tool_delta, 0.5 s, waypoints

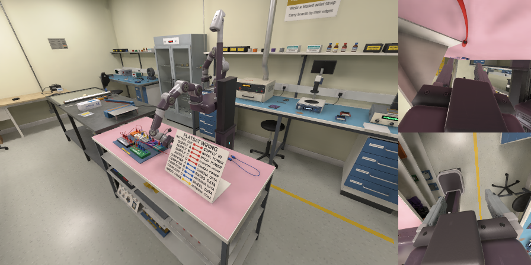R 60 461 1959, 0 100 0, 64 0 77, 94. L -177 699 1058, 82 55 -18, 22 -2 97, 51. Base. Camera 773, -2 47 88, 100 3 0

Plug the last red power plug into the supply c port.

R501501500 L505500506501500500499 B501500500
